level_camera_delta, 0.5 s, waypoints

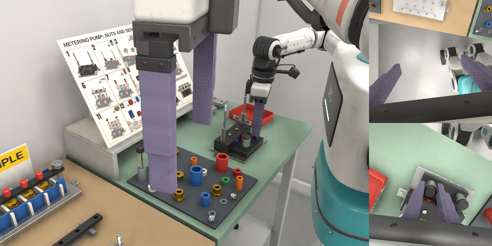R 229 492 882, 0 100 0, -34 0 -94, 25. L 2 184 303, 0 100 0, 31 0 95, 128. Base. Camera 549, 0 47 88, 100 0 0

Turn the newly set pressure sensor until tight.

R500500500500624500475 L500500500 B500500500
